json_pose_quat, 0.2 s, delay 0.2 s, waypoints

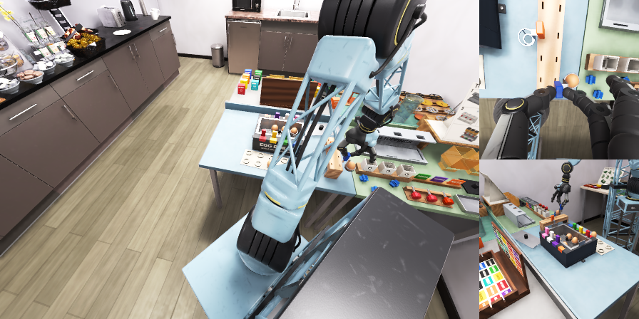R 85 -623 944, 1 -18 -98, -78 -61 11, 10, tips 0 -17 176, 30 95 176, 0 16 178, -30 95 176. Camera -2 153 1583, 48 -41 -77, -65 -76 0
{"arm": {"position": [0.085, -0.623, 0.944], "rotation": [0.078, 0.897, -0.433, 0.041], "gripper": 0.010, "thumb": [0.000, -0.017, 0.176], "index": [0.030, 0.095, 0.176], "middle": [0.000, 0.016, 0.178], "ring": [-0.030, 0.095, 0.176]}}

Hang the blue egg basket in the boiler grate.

{"arm": {"position": [0.104, -0.619, 1.026], "rotation": [0.072, 0.955, -0.281, 0.053], "gripper": 0.000, "thumb": [0.000, -0.003, 0.170], "index": [0.030, 0.094, 0.176], "middle": [0.000, -0.007, 0.168]}}
